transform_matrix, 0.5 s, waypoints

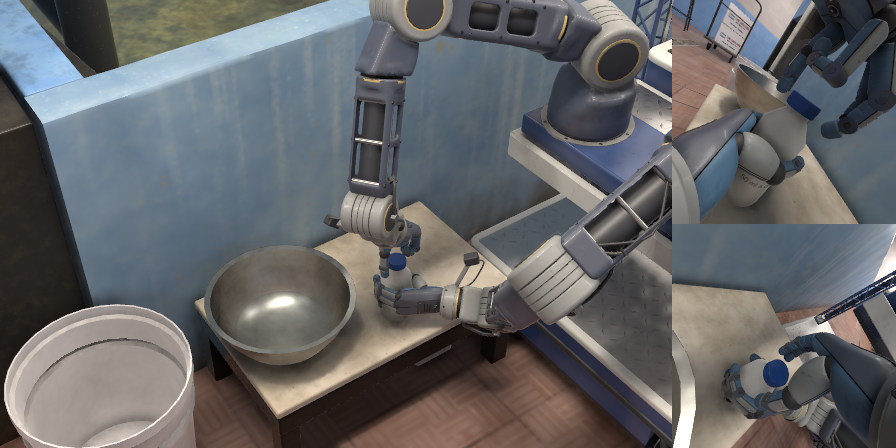R 566 -195 336, 0 0 -100, -94 -35 0, 60, tips 12 3 104, 20 76 106, 6 76 106, -8 34 55. L 568 -222 273, 9 -99 -5, -100 -8 -2, 21, tips 13 -20 102, 17 -57 103, 3 -49 104, -10 -56 102. Camera 1274 732 1433, -40 -64 -66, -84 55 -2
right matrix: 0.351 -0.936 0.002 0.566 -0.936 -0.351 -0.004 -0.195 0.004 -0.001 -1.000 0.336; gripper: 0.060; thumb: 0.012 0.003 0.104; index: 0.020 0.076 0.106; middle: 0.006 0.076 0.106; ring: -0.008 0.034 0.055
left matrix: -0.013 -0.996 0.085 0.568 -0.054 -0.085 -0.995 -0.222 0.998 -0.018 -0.052 0.273; gripper: 0.021; thumb: 0.013 -0.020 0.102; index: 0.017 -0.057 0.103; middle: 0.003 -0.049 0.104; ring: -0.010 -0.056 0.102

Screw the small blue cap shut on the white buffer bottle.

right matrix: 0.352 -0.936 0.002 0.566 -0.936 -0.352 -0.004 -0.194 0.004 -0.001 -1.000 0.347; index: 0.020 0.076 0.105; ring: -0.008 0.034 0.056
left matrix: -0.009 -0.996 0.087 0.568 -0.056 -0.086 -0.995 -0.223 0.998 -0.013 -0.055 0.273; gripper: 0.025; thumb: 0.013 -0.017 0.102; index: 0.017 -0.060 0.103; middle: 0.003 -0.053 0.104; ring: -0.010 -0.059 0.102
